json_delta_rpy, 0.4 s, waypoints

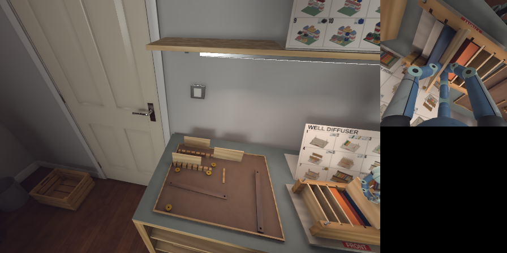R 484 -352 1036, 1 -7 -100, -9 99 -7, 3, tips 0 -13 147, 6 5 145, -6 5 145. Base. Camera 55 229 1574, 78 18 -60, 22 -98 0

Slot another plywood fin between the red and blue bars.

{"arm": {"position": {"x": -0.1, "y": 0.0, "z": -25.1}, "grip": 0.00, "thumb": {"thumb_x": 0.0, "thumb_y": 9.2, "thumb_z": -4.1}, "index": {"index_x": -8.1, "index_y": -6.0, "index_z": -5.3}, "middle": {"middle_x": 9.0, "middle_y": -7.0, "middle_z": -6.5}}, "base": {"forward": 0.0, "left": 0.2, "turn_left": 0.0}}
